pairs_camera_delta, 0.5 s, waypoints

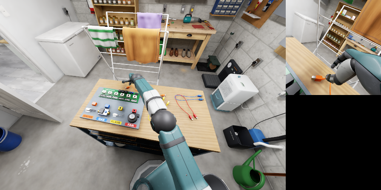R -119 -115 862, -29 45 84, -5 -89 46, 13, tips 15 27 124, 15 67 125, 6 43 75. Base. Head 58 52. Camera 684, 0 -62 -79

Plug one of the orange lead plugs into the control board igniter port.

position x=-3 y=+12 z=+2 rotation rx=+8.2 ry=+4.1 rz=-30.2 grip=+1 thumb thumb_x=+0 thumb_y=+0 thumb_z=+0 index index_x=+0 index_y=+0 index_z=+0 middle middle_x=+0 middle_y=+0 middle_z=-1 | base forward=+0 left=+0 turn_left=+0.0 | head pan=-0.1 tilt=+0.0
